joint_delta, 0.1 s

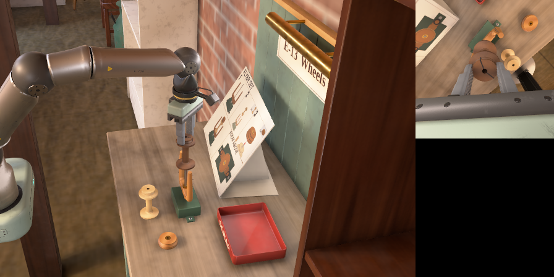R joints 44 37 55 76 -30 82 -127, 598 -112 253, 0 0 -100, -69 -72 0, 38. Torso joints 513. Camera 349 -1200 957, 23 81 -54, 97 -26 3

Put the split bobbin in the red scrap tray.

R501501499507499493501487 T524
